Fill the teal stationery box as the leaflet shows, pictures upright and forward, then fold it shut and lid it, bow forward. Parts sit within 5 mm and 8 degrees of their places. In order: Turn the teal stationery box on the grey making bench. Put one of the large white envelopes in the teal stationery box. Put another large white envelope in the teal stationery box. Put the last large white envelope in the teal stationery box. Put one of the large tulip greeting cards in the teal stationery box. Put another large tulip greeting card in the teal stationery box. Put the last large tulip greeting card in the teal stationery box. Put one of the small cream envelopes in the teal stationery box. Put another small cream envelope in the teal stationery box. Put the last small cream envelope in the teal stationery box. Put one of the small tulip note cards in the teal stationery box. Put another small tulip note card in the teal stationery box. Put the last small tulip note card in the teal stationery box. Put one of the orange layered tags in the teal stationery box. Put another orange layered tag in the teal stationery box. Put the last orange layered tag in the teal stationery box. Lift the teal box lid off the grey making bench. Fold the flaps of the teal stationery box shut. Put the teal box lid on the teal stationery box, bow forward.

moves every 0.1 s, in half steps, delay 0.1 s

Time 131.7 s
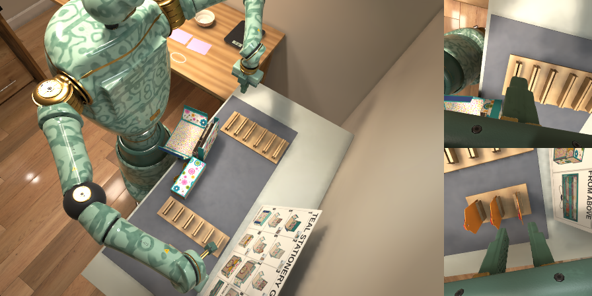C563 R489729260497600502584504446029e429665296 L537723430500600500583500445000e532652501

hold
hold
hold
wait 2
R502510504500502500500
R506526508500502500495
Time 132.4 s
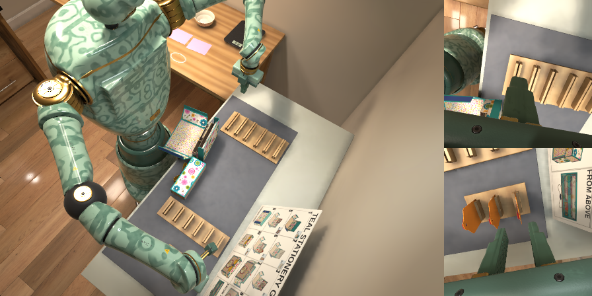C563 R489729260497600502584503445029e429665296 L537723430500600500583500445000e532652501

R506540510
R502548508500500500495
R500544504
R498532502
R500516502
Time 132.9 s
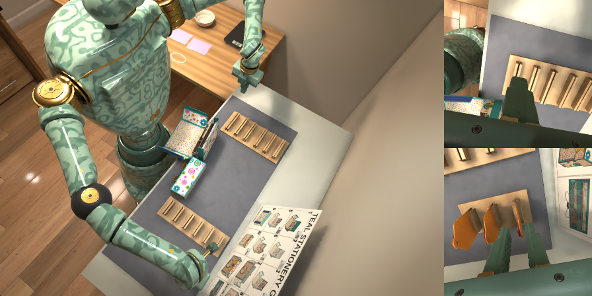C563 R490741262497600502583504445020e431671298 L537723430500600500583500445000e532652501

hold
hold
R498498500500500500480
hold
hold
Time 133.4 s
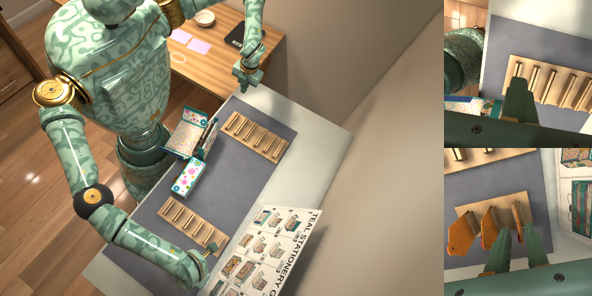C563 R490742262497600502583504445003e431672298 L537723430500600500583500445000e532652501

hold
hold
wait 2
R500486500
R500472500
R500458500
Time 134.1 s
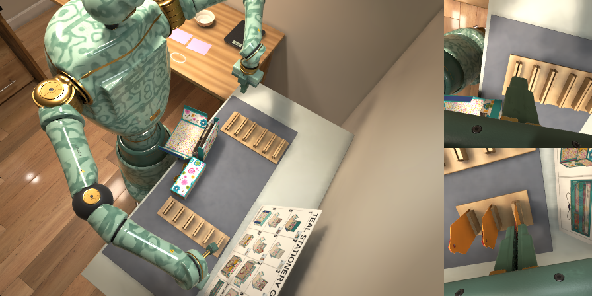C563 R490739262497600502583504445003e430670297 L537723430500600500583500445000e532652501

R500444500
R502422500
R502408504
R503406520
R502418542
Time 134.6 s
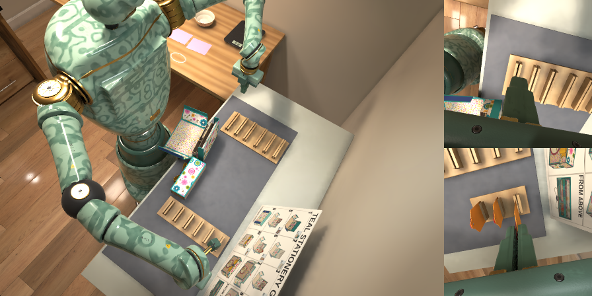C563 R491718264497600501583503445003e428659296 L537723430500600500583500445000e532652501

R501446570500496502500
R498476592498494504500
R498490600498494504500
R500494604498494502500
R502496606500494502500
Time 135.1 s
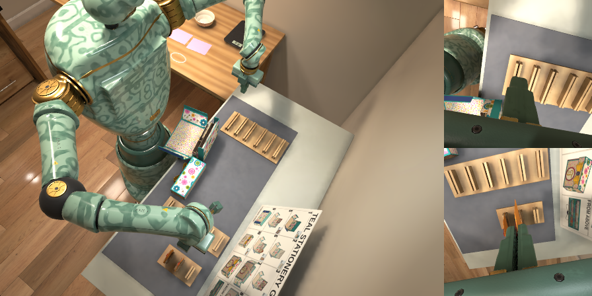C563 R491710287495600498586503449003e421653294 L537723430500600500583500445000e532652501

R500494604500496502500
R500494604498496502500
R500494604498494502500
R502496604500494504500
R502496606500494504500
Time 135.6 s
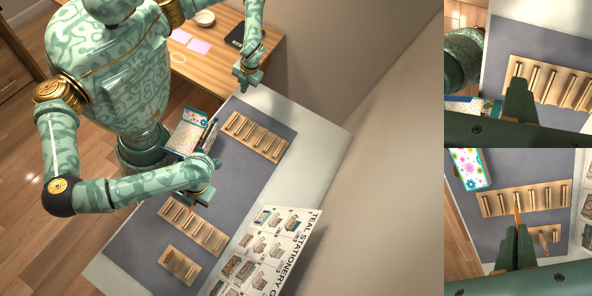C563 R491708316493600495588504453003e425651296 L537723430500600500583500445000e532652501

R500494606498494502500
R500494606498494502500
R500494604498494502500e551490530
R500494604498494502500
R500494604498494502500
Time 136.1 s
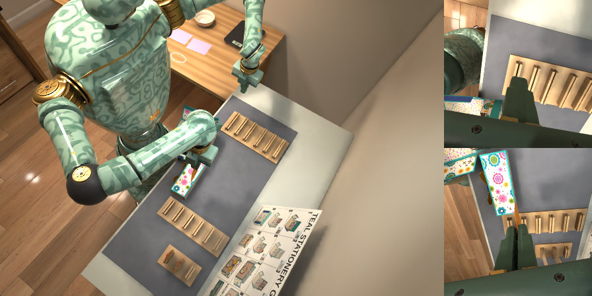C563 R491707344492599492591504458003e438649303 L537723430500600500583500445000e532652501

R500494604498494502500
R502496602
R502498602
R500498594
R501500584
